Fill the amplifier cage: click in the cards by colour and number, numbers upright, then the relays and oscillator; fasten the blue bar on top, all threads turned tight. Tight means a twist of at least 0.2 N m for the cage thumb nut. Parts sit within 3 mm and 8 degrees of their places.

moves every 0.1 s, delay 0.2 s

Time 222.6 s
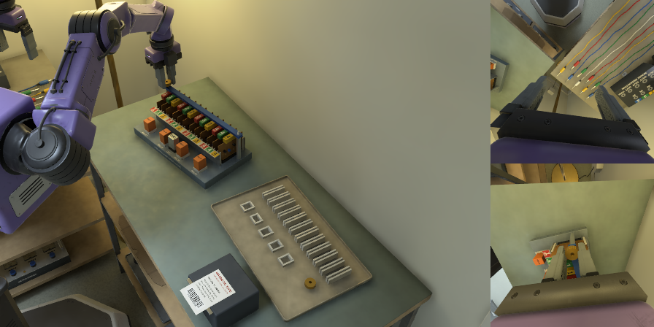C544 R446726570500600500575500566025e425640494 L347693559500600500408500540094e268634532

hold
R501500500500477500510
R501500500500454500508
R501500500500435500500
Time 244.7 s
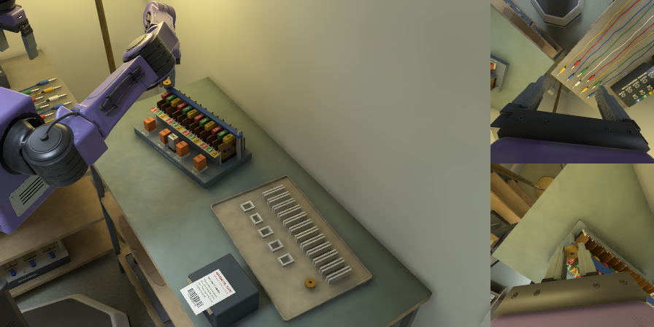C544 R446726570500600500600500506025e453652488 L347693559500600500408500540094e268633532

R500500500500574500500
R500500500500576500500
R500500500500493500500
hold
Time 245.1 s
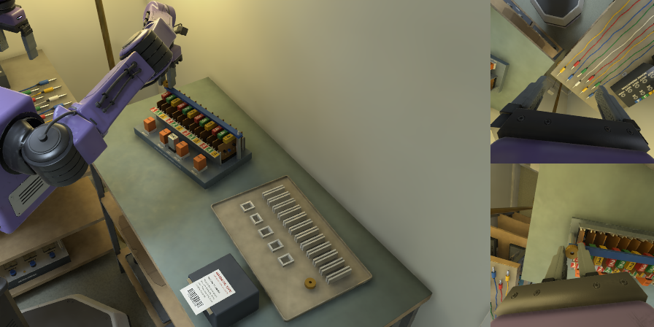C544 R446726570499600500581500441025e451649489 L347693559500600500408500540094e268633532

hold
R501500500500479500494
hold
R500500500500499500490
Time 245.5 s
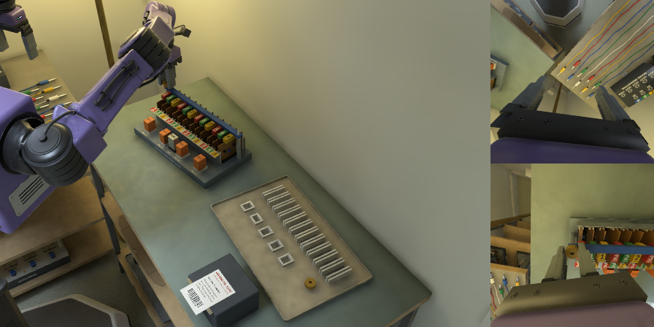C544 R446726570499600500588500452024e451649489 L347693559500600500408500540094e268633532

R500500500500505500500
R500500500500511500500
R500500500500512500500
hold
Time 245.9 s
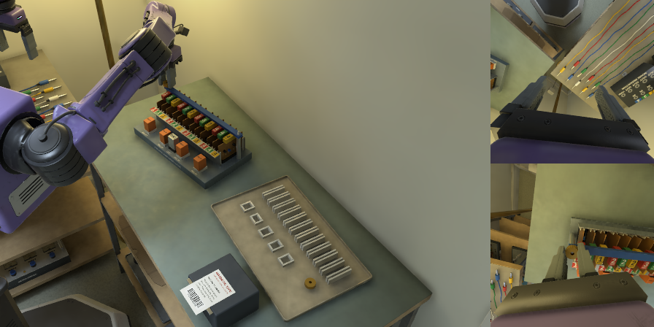C544 R446726570500600500588500453023e451649489 L347693559500600500408500540094e268633532

hold
hold
hold
R500500500500503500510
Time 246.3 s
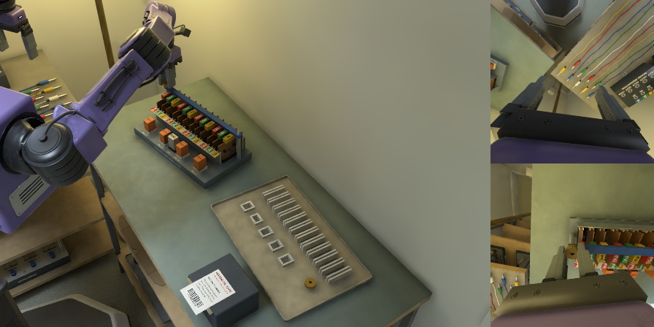C544 R446726570500600500584500446023e451649489 L347693559500600500408500540094e268633532

hold
R500500500500502500500
hold
hold
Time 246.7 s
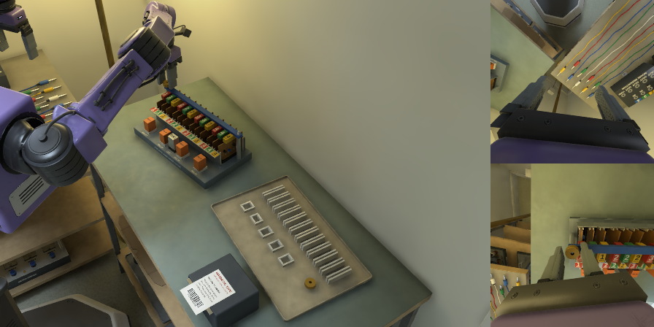C544 R446726570499600500583500444033e451649489 L347693559500600500408500540094e268633532

hold
R501491498
R503482495
R510477483
R518480469e528476472
R527488455500503500500e538475460
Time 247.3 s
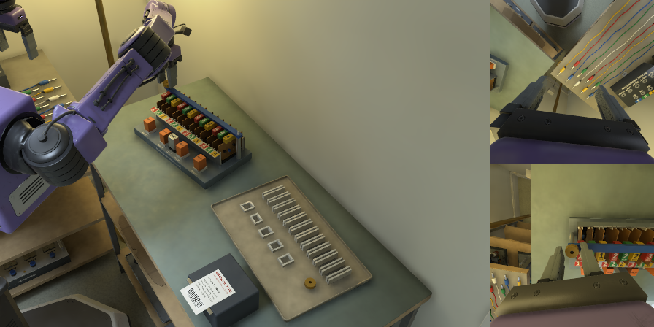C544 R447723569500600500583500444033e452646487 L347693560500600500408500540094e268633532

R533496445500506500500
R536503440500512500500
R537508438499516500500
R536510437499521501500
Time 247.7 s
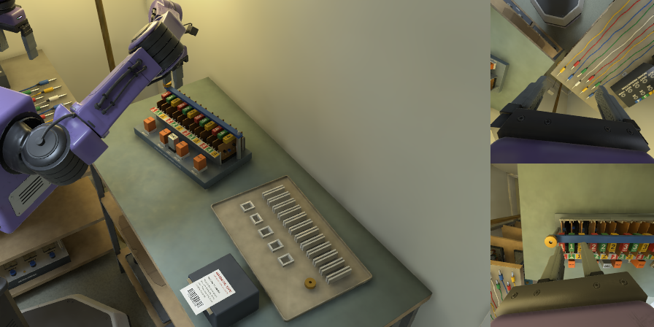C544 R455719556500600500581500441033e464638474 L347693559500600500408500540094e268633532

R536511437499523501500
R537511437499525501500e527494444
R538512437499527500500e524498443
R538512436499529500500
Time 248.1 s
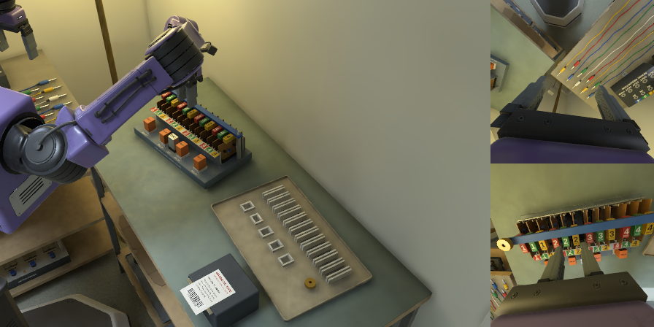C544 R467722536500600500566501425033e474634457 L347693560500600500408500540094e268633532

R538512436499530500503
R537512437499531500500
R537512437499531500500
R537512437499532500500
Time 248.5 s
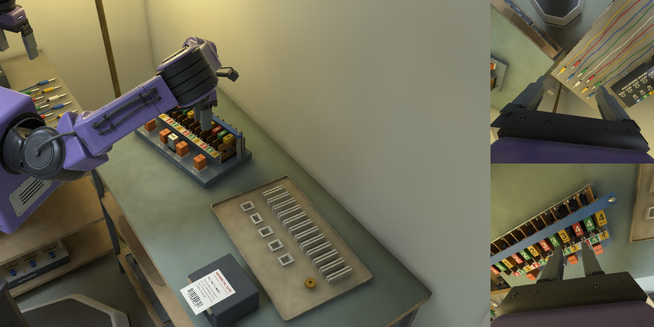C544 R478725519499600501544501410036e479634443 L347693559500600500408500540094e268634532

R537512437499533500500e505515439
R537512437499533500500e500512443
R535513437499533500503e489486464
R535513437499533500500e477458490
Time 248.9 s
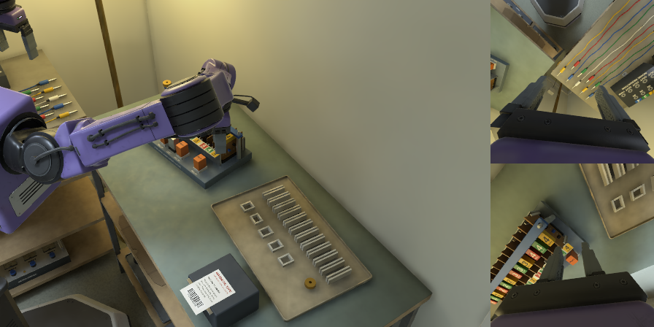C544 R491729497499600501506501400036e483638419 L347693559500600500408500540094e268633532

R537512436499533500500e471445508
R540509436499533499500e473453513
R541508437499533498500e479468511
R541509437499531498500e487481507
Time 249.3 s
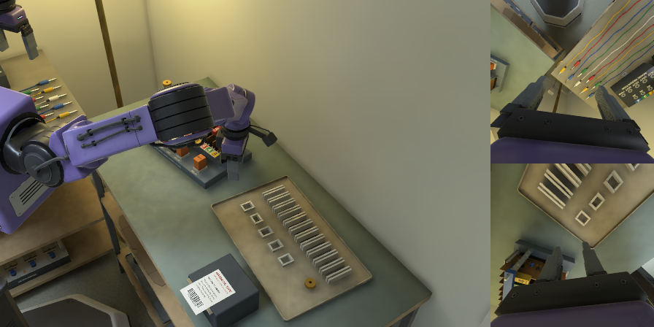C544 R502733478498600501471500404039e475625417 L347693559500600500408500540094e268633532

R540510437499530499503e492489507
R539510437499528500500e497494509
R538510437499527500500e501499510
R537510438500526499500e505504510
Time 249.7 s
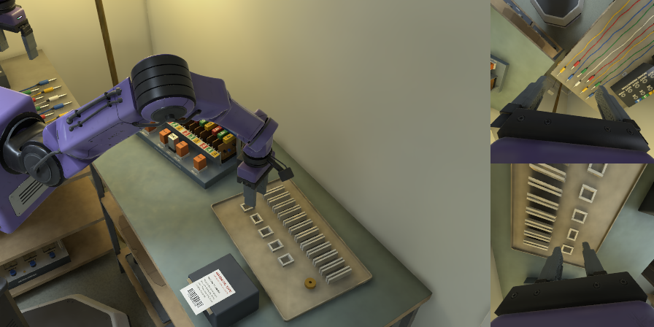C544 R515736458499600500440500420042e472621419 L348693559500600500408500540094e268633532

R538510438500524499500e508509509
R538511437500522499500e511514508
R538511437499519499500e514519506
R536511440499513499500e516523504
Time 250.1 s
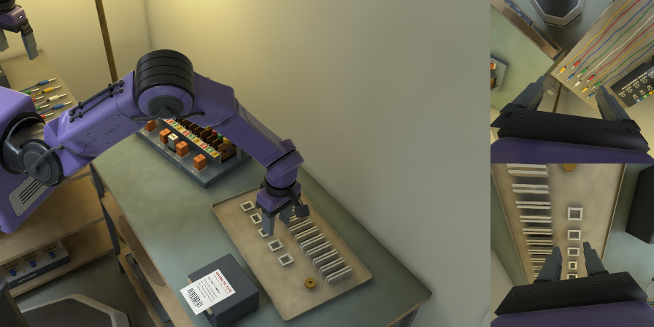C544 R527740438499600501420500440042e474623421 L347693559500600500408500540094e268633532

R533511444e516525502
R527511455500503500500e515526497
R520512466
R512509480
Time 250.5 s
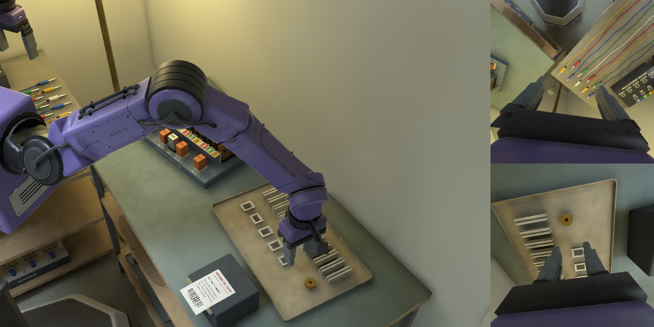C544 R538743420500600500413500451042e479631422 L347693559500600500408500540094e268633532

hold
hold
hold
hold
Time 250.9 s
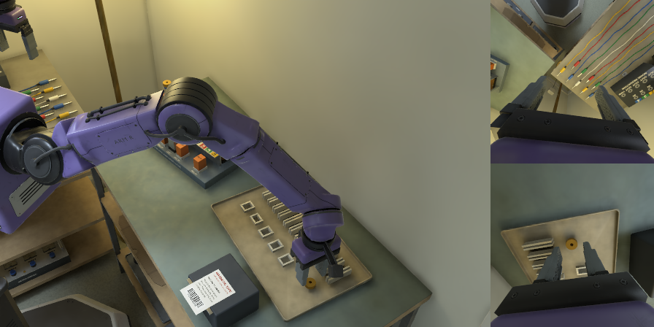C544 R542746413499600500412500452042e481635420 L348693559500600500408500540094e268633532

hold
R501509500500500499494
R501517500
R501523500
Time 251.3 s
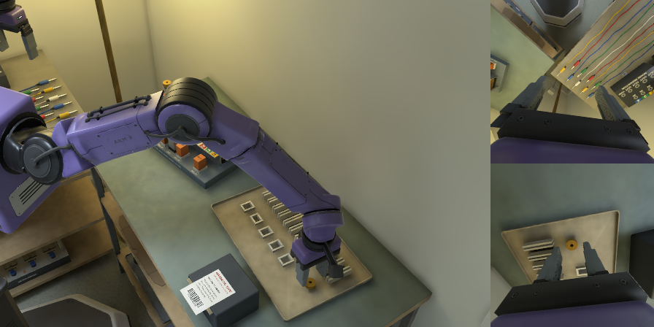C544 R542746413500600500412500452042e481635420 L347693559500600500408500540094e268633532

R501522500
R501515500
hold
hold
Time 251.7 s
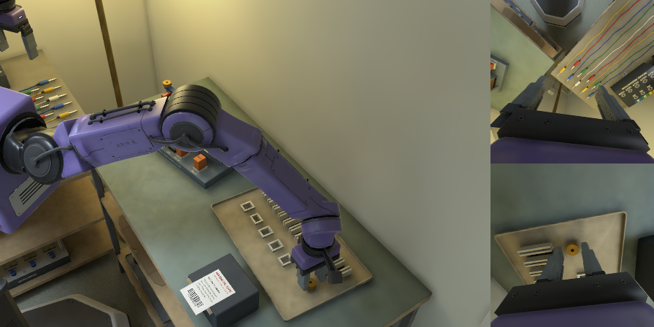C544 R543753413500600500412500452036e483639419 L348693559500600500408500540094e268633532

R499500500500500500476
hold
hold
R500500500
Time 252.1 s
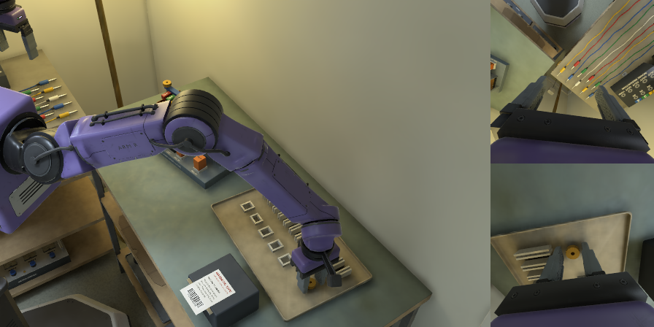C544 R543754413500600500412500452025e483640419 L347693559500600500408500540094e268633532

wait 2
R500491501
R498481504
R494469514
R489462526
